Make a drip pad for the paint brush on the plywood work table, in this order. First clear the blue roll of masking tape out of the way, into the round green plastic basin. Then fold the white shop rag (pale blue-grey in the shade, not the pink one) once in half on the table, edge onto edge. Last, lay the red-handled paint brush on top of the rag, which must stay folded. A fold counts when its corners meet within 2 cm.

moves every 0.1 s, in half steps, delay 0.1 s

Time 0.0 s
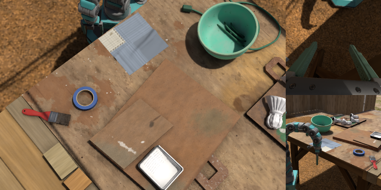C571 R453882466500600500600500495080e473798521

hold
R498492499
R498478499e500482500
R499464502e500464500
R499458502e500456500
R498462499e500460500
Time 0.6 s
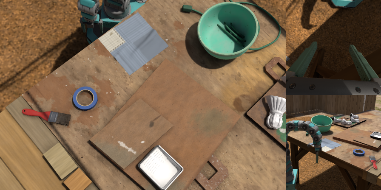C571 R453876466500600500600500495080e473794521

R498476499e500472500
hold
hold
hold
hold
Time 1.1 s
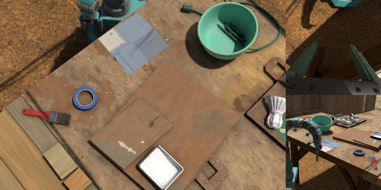C571 R453872466500600500600500495080e473788521

hold
R498478499495484502500
R497456496491466504500
R497434496487450507500
R496420494486438511500
R496414494484430514500
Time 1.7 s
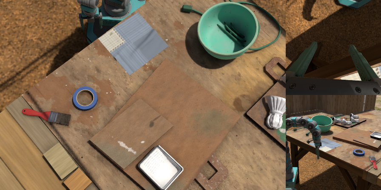C571 R452863465497600494598504517080e472786527

R496414487484426519500
R498426463487426522500
R503446436490426524493
R507470405492428525500
R511488385493430528488
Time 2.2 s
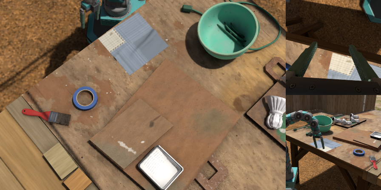C571 R452841454490596475558527577080e468782529

R513494375492430530500
R514494373493432532488
R512496374494432535500
R512494372496432536496
R512496372496434538500
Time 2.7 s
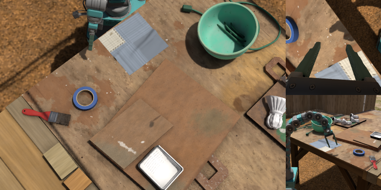C571 R456839424484591463498538593064e470785510

R513498375496436540495
R512494377497438541500
R513494375498438544495
R512494372499438547500
R511498376500442545500
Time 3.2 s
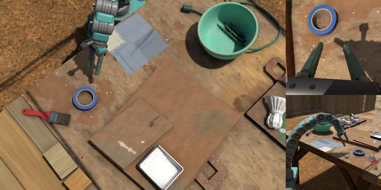C571 R460838390477584450434525571050e478792484

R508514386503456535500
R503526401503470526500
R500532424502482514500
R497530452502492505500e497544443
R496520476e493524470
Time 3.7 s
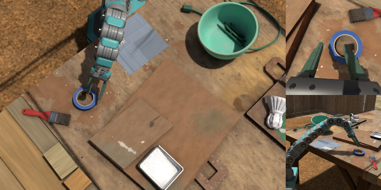C571 R462841362474579444410500543050e485808458

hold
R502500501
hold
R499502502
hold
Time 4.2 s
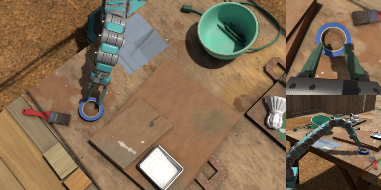C571 R461844359474579444409500542050e484811455

hold
hold
R509498487497492501496
R521500470493486501491
R534504454489478504500
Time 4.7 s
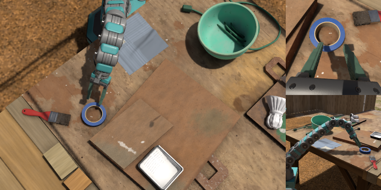C571 R462844358475578443408500540050e484811454

R540502446487474504488
R538506447487476503500
R531512455488480501500
R517524470496486500500
R505532485500494500500
